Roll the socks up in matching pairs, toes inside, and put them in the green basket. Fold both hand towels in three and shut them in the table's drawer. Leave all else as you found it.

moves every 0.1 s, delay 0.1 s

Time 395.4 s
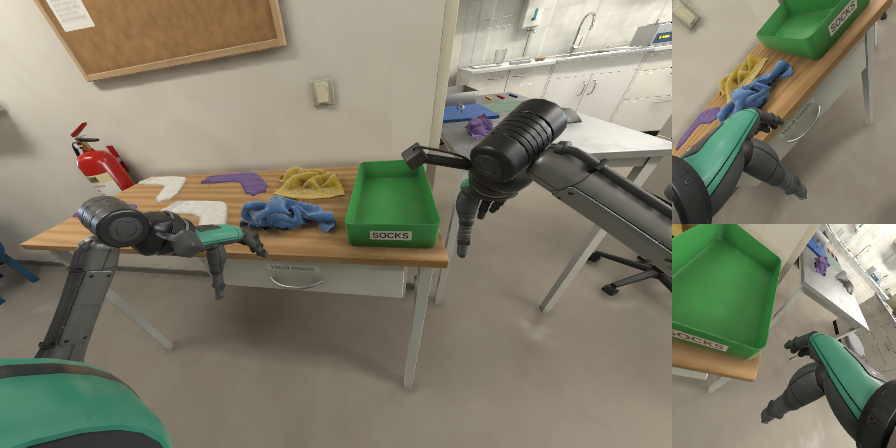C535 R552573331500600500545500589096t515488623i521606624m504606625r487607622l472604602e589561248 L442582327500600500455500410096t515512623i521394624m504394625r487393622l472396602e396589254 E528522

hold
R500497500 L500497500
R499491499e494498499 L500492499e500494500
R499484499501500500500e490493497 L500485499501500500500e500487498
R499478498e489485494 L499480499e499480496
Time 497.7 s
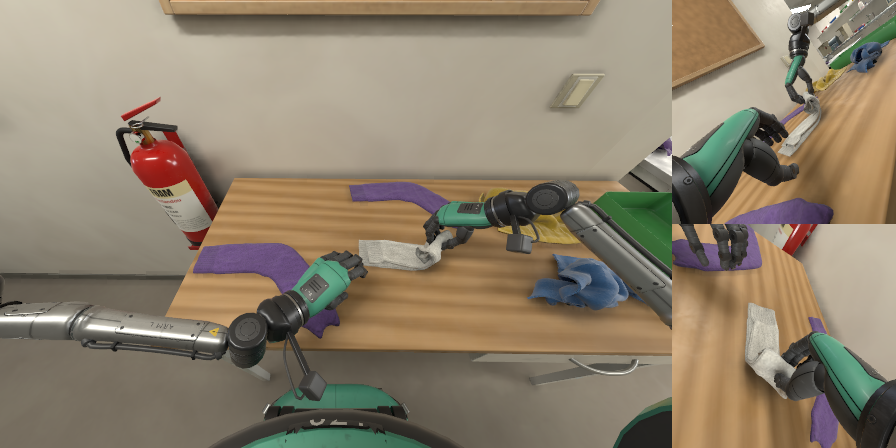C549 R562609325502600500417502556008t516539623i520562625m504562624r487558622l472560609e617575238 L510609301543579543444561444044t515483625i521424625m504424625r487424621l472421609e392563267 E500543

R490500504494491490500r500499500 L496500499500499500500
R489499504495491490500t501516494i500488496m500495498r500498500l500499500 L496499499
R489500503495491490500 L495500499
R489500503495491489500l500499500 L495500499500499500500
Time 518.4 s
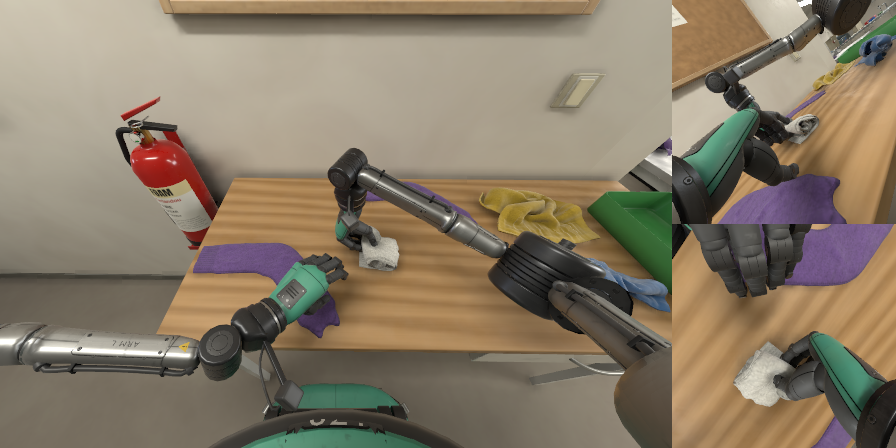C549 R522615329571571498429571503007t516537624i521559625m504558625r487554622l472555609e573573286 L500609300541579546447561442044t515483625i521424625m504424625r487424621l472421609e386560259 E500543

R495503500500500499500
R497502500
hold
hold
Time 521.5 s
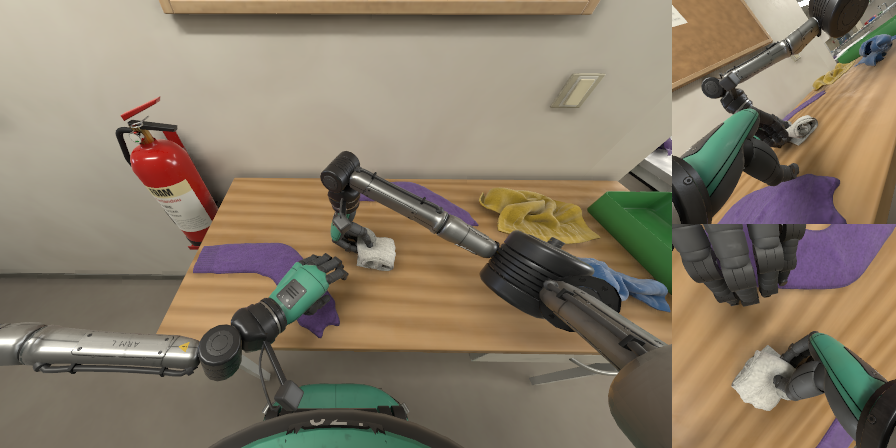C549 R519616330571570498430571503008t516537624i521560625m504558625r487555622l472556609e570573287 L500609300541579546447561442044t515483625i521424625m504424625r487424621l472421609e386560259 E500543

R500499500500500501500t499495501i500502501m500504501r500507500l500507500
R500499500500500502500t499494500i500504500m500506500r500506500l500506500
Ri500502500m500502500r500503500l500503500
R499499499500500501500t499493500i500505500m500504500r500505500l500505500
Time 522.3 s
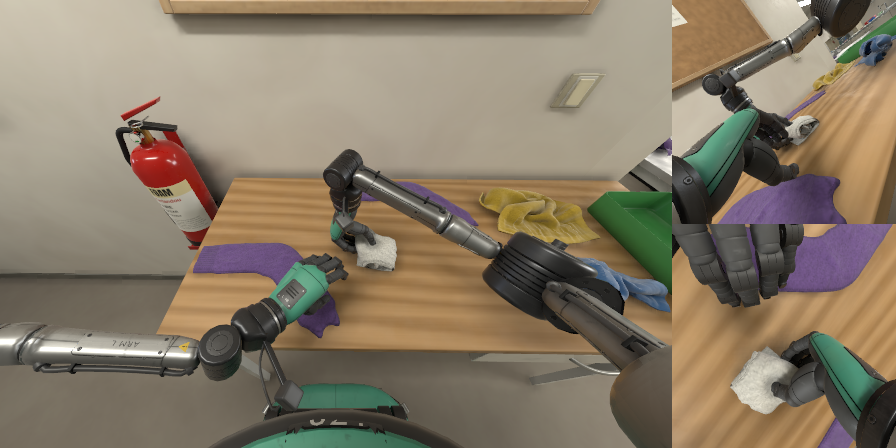C549 R519616329569573498427569503028t515525624i521568626m504568625r487568622l472570609e571573286 L500609300541579546447561442044t515483625i521424625m504424625r487424621l472421609e386560259 E500543

R499498500t500498500i500502500m500502500r500502500l500502500
R498495500500500503500t500494500i500506500m500506500r500506500l500505500
R496492499500500505500t500498500i500502500m500502500r500502500l500501500
R494488499500500507500t500494500i500506500m500506500r500506500l500506500
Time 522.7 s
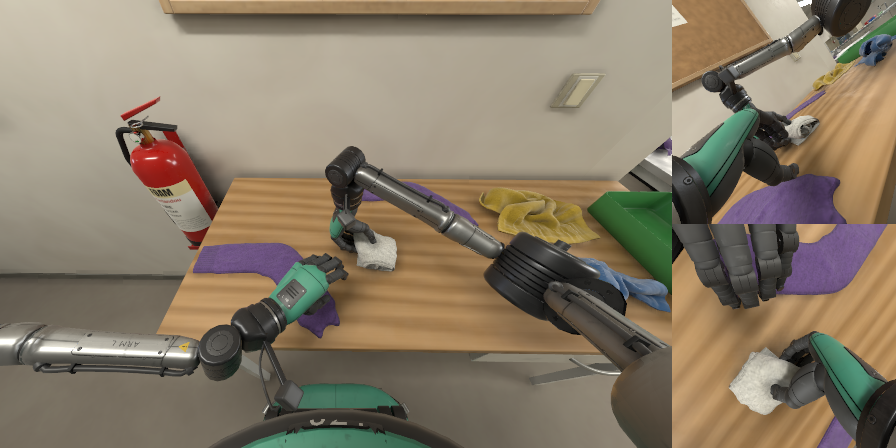C549 R518614329566576498425566503037t515521624i521573626m504573625r487573622l472575609e572573286 L500609300541579546447561442044t515483625i521424625m504424625r487424621l472421609e386560259 E500543

R493485500500500507500t500498500i500501500m500502500r500502500l500502500
R494484500500500507500t500494500i500506500m500506500r500506500l500506500
R496485500500500508500t500498500i500501500m500501500r500501500l500502500
R499488499500500509500t500494500i500506500m500506500r500506500l500506500
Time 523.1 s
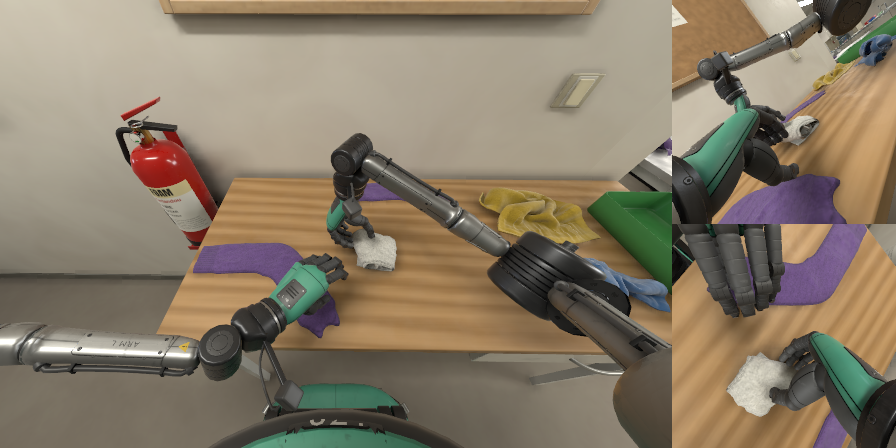C549 R515609329557582498418557503047t515516624i521577626m504578626r487578622l472580609e573573286 L500609300541579546447561442044t515483625i521424625m504424625r487424621l472421609e386560259 E500543

R503490499501500510500t500498500i500502500m500502500r500502500l501501500
R506491499501501511500t501494500i500507500m500506500r500507500l501506500
R507492499500501512500t501498500i500502500m500501500r500501500l500501500
R508493499500500512500t500493500i500506500m500506500r500506500l500506500
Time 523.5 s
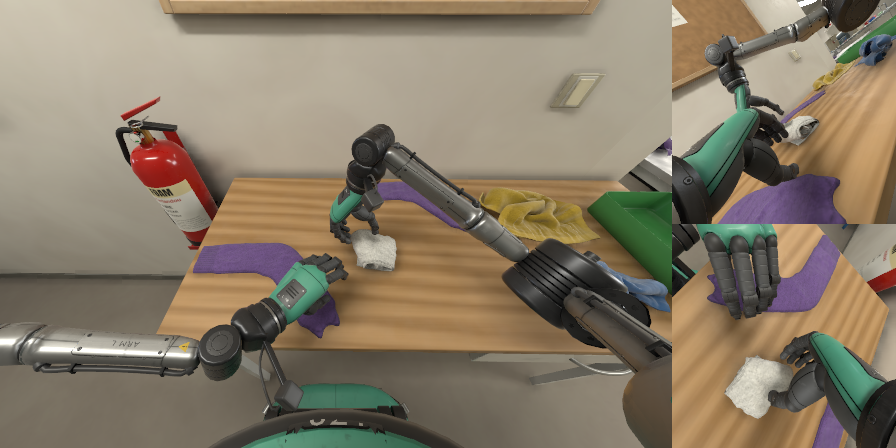C549 R516604329543590498410543504056t515511624i521583626m504582626r487583622l473586609e579574284 L500609300541579546447561442044t515483625i521424625m504424625r487424621l472421609e386560259 E500543

R510494499500500511500t500498500i500502500m500502500r500502500l500502500
R510495499500500511500t500493500i500506500m500507500r500507500l500506499
R510496500500500511500t500497500i500502500m500503500r500503500l500502500
R509498500501500510500t500493500i500507500m500507500r500507500l500506498
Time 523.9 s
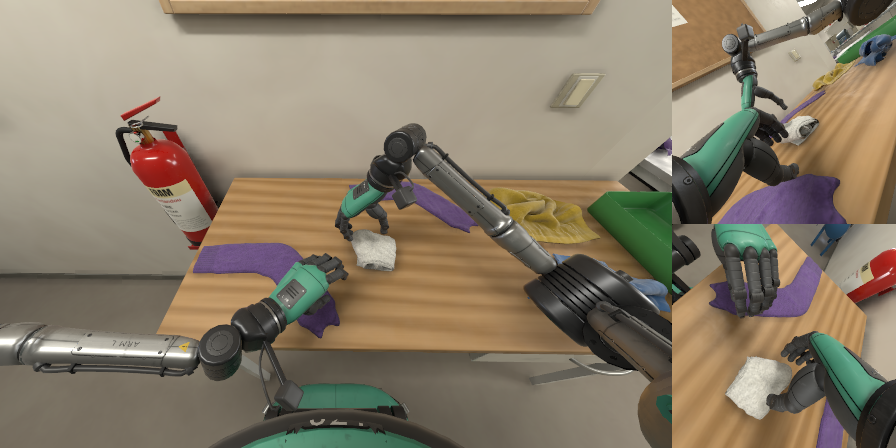C549 R519602329527596499404527504067t515506625i521588626m504588626r487589622l472591609e586577278 L500609300541579546447561442044t515483625i521424625m504424625r487424621l472421609e386560259 E500543

R509499500501500508500t500497500i500503500m500503500r500503500l500502499
R508500499500500506500t500493500i500507500m500507500r501506500l500506498
R508500500500500506500t500496500i500503500m500503500r501503500l500503499
R508501500500500506500t500494500i500506500m500506500r500506500l500505498
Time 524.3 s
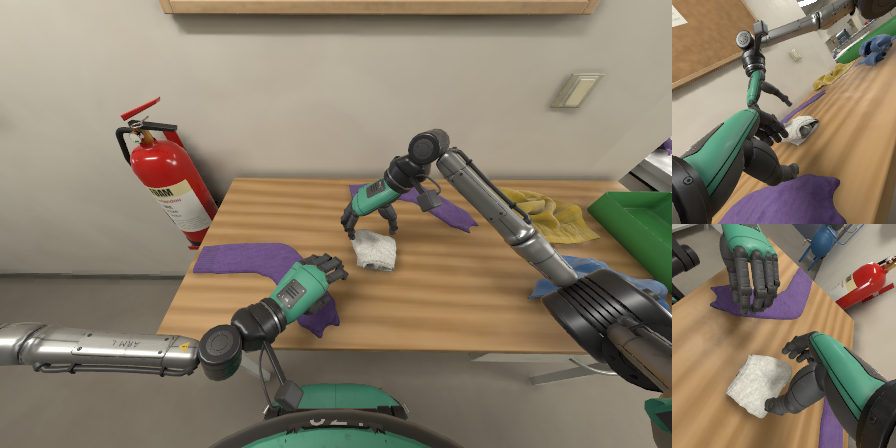C549 R522602328516599499401516504080t515499625i521595626m504594626r488595622l472596607e591578274 L500609300541579546447561442044t515483625i521424625m504424625r487424621l472421609e386560259 E500543

R508502499500500505500
R508503499500500505500t500495500i500505500m500506500r500506499l500505498
R507503500500500505500
R507503500500500505500t500496499i500504499m500505499r500505500l500504498
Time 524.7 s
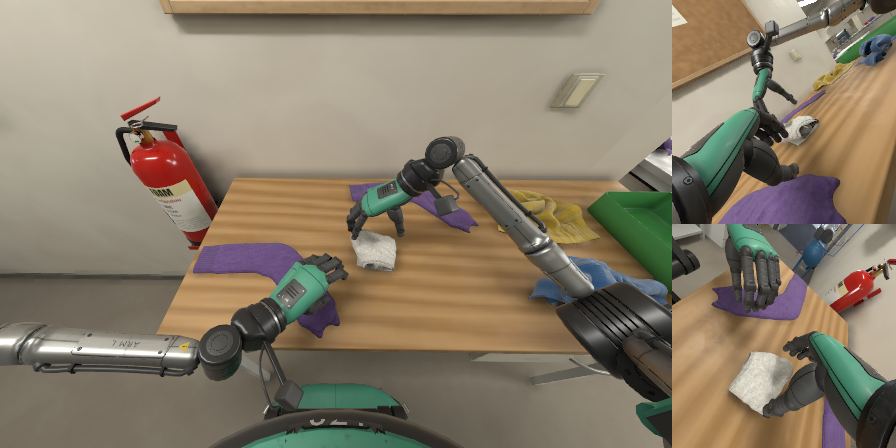C549 R525603328507600500400507504093t515493624i521601626m504600626r488601622l472600605e594580270 L500609300541579546447561442044t515483625i521424625m504424625r487424621l472421609e386560259 E500543

R507504500500500505500
R505504500500500504500t500497499i500503499m500503500r500503500l500502499
R503503500r500501500
R502501500500500501500
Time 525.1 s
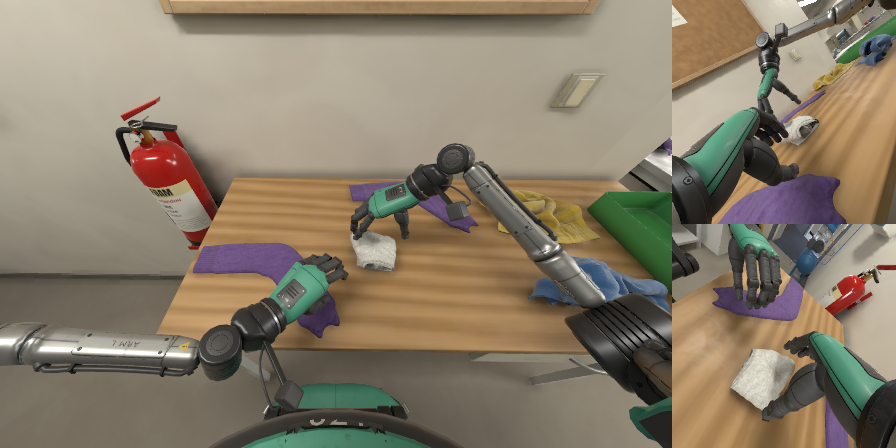C549 R527605328501600500400501504096t515490623i521604625m504605625r487605622l472603603e597581266 L500609300541579546447561442044t515483625i521424625m504424625r487424621l472421609e386560259 E500543

hold
hold
R496502500t500501501i500498501m500499500r500498500l500499500
R492504500t500504501i500496501m500498500r500497500l500498501
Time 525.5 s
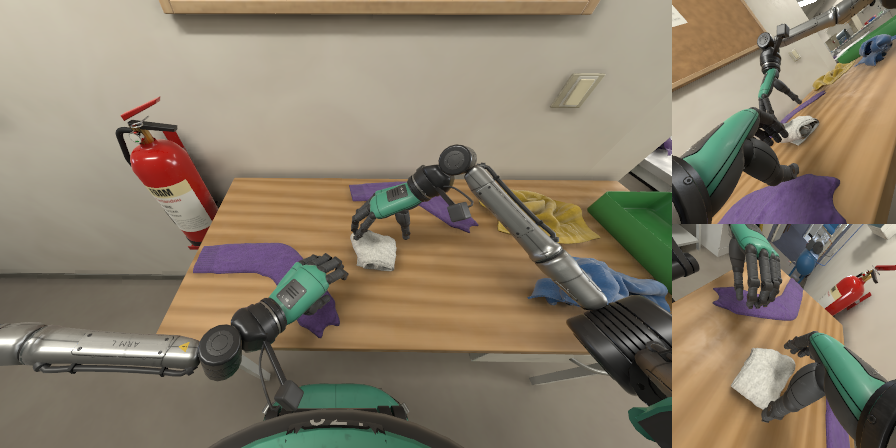C549 R528605329500600500400500504096t515489623i521605624m504605625r487606622l472603603e597581266 L500609300541579546447561442044t515483625i521424625m504424625r487424621l472421609e386560259 E500543

R488507501500500499500t500506502i500497501m501500500r500496500l500498501
R487509502t501511503i500497501m500499501r500495500l500497502
R489511501t500503500i500500499m500495500l500499501
R493511500t500501499i500500499m500496499r500497500
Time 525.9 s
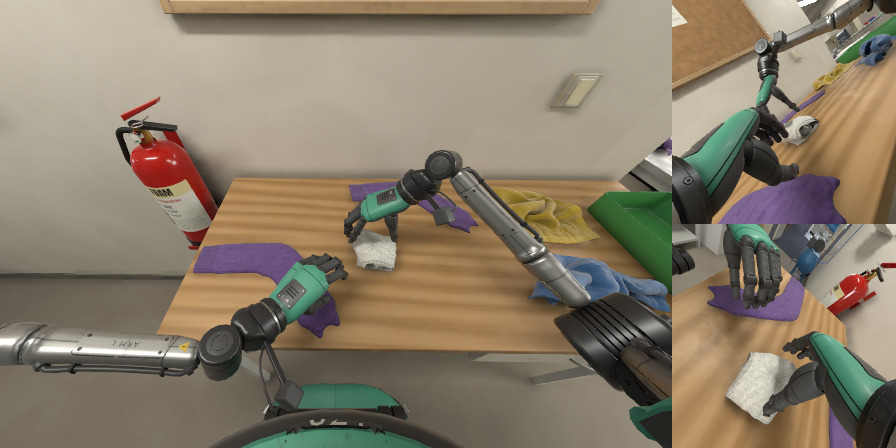C549 R523608329501600500400501504090t515497626i521599626m504604626r488600622l472601604e594582267 L500609300541579546447561442044t515483625i521424625m504424625r487424621l472421609e386560259 E500543

R497512500i500501499m500497499l500498501
R500513500501501502500m500497500l500497501
R501515500501501503500r500499500
R501515500500500503500i500504498
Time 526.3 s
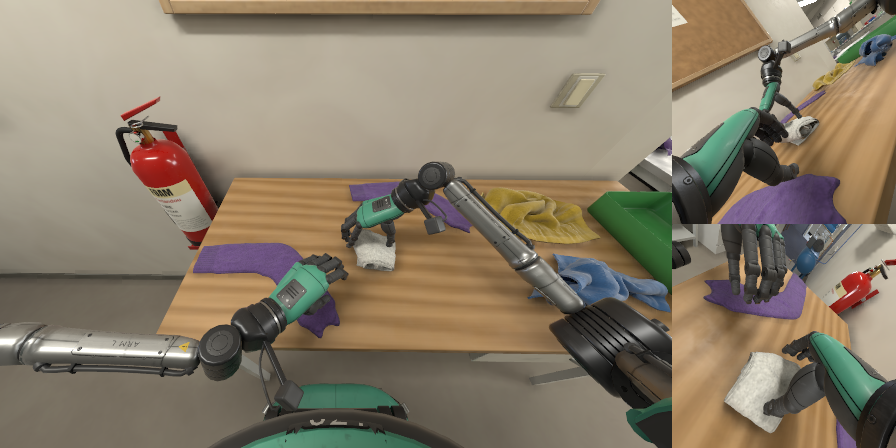C549 R522614329499600500400499504086t515497624i521595627m504598625r488598622l472598606e593584266 L500609300541579546447561442044t515483625i521424625m504424625r487424621l472421609e386560259 E500543

R501512500500499503500t500505501i500506498r500498500l500499501
R501508499t500501500i500507498m500499500r500499500l500500501
R501504500i500504498
R500501500t500499500
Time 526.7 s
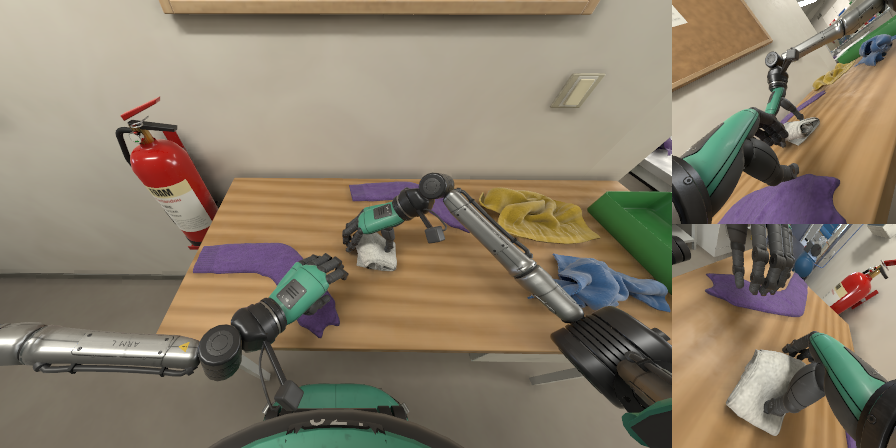C549 R522618329496600500400496504085t515498624i521598627m504597625r488597622l472597606e593586263 L500609300541579546447561442044t515483625i521424625m504424625r487424621l472421609e386560259 E500543

hold
Rl500502499
hold
Rt500503500i500507498r500498500l500501500
Rt500509501i500504499m500498500
Rt500516501i500499500m500495500
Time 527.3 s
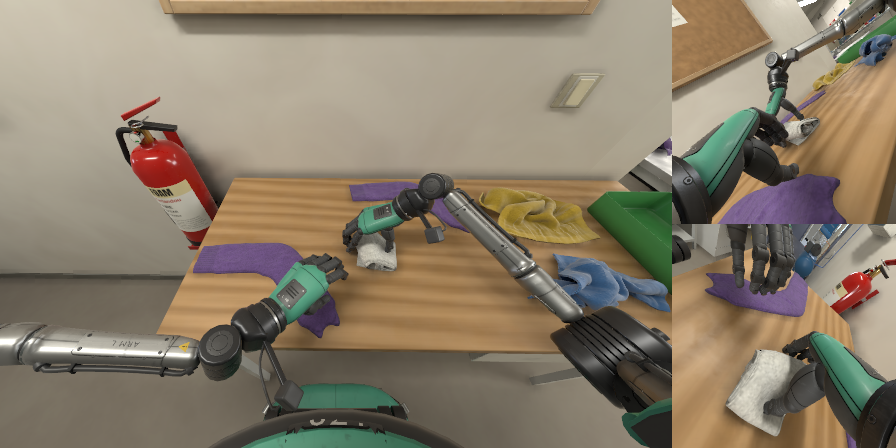C549 R522619329496600500400496504084t515498624i521597627m504597625r488596622l472596607e593586264 L500609300541579546447561442044t515483625i521424625m504424625r487424621l472421609e386560259 E500543

Rt500498500i500504499m500501500r500502500l500501499
Ri500503498m500502500
hold
Ri500499499
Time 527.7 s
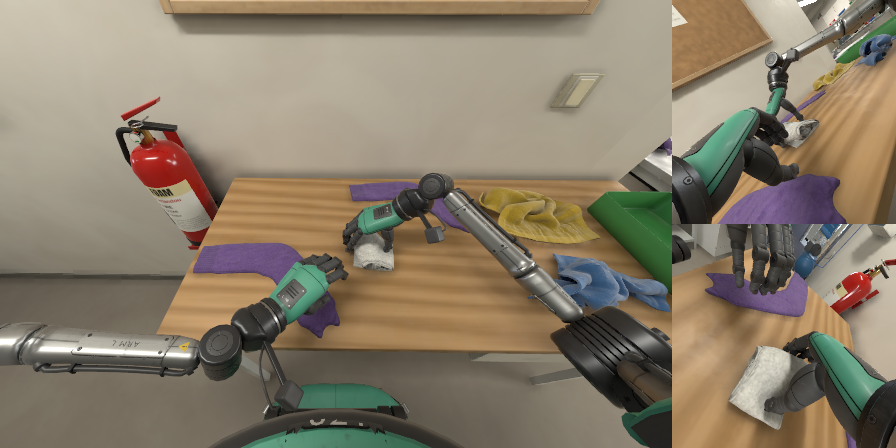C549 R522619329496600500400496504083t515499625i521598626m504596625r488597622l472597606e593586263 L500609300541579546447561442044t515483625i521424625m504424625r487424621l472421609e386560259 E500543

Rt500503500i500501500m500499500r500496500l500497502
Rt500508501i500498501m500497500
hold
Rr500498500
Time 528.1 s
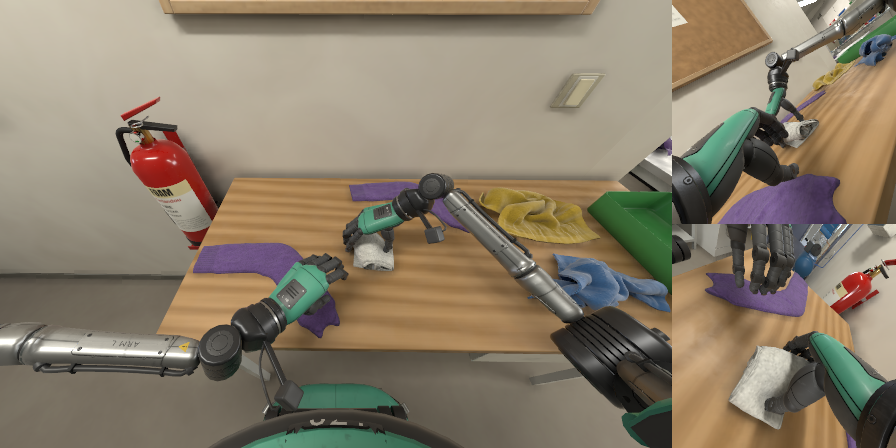C549 R522619329496600500400496504079t515503625i521598626m504594625r488593622l472595607e593586263 L500609300541579546447561442044t515483625i521424625m504424625r487424621l472421609e386560259 E500543

Rt500501500
Rt500499500i500501500l500499500
Rt500498499
Rt500498499
Rt500498500i500501500
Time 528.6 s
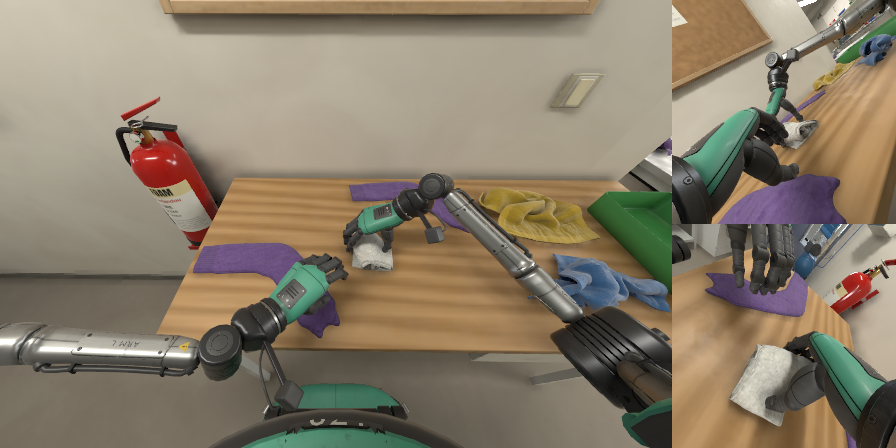C549 R522619329496600500400496504077t515504625i521597626m504593625r488592622l473593608e593586263 L500609300541579546447561442044t515483625i521424625m504424625r487424621l472421609e386560259 E500543

Rt500498500l500498501
Rt500498500i500499500m500501500r500501500l500499501
R501500500i500498499m499500500l500502499
R501500500500500501500
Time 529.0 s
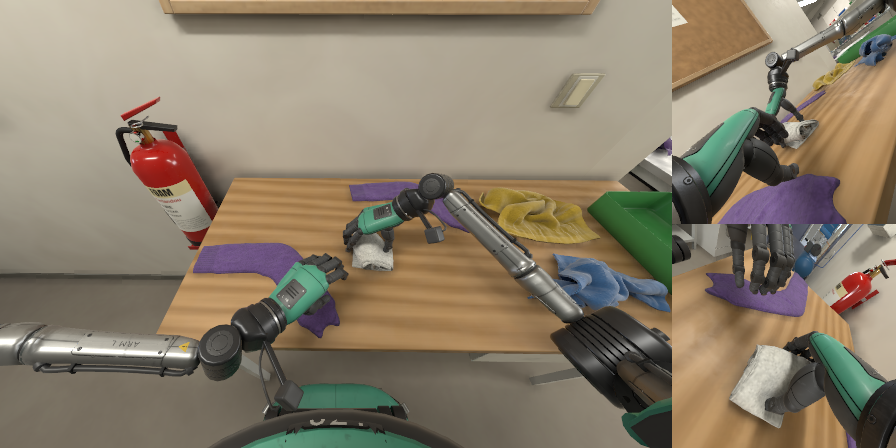C549 R522619329496600500400496504080t515501625i521597626m504594625r488593622l472592608e593586263 L500609300541579546447561442044t515483625i521424625m504424625r487424621l472421609e386560259 E500543

R501500500t500502499i500498499m500497500r500499500l500501500
R501501500i500496500l500501500
R501501500500500501500t500503500i500495500m501496500r500496500l500499500
R501500499i500495500m500497500r500497500
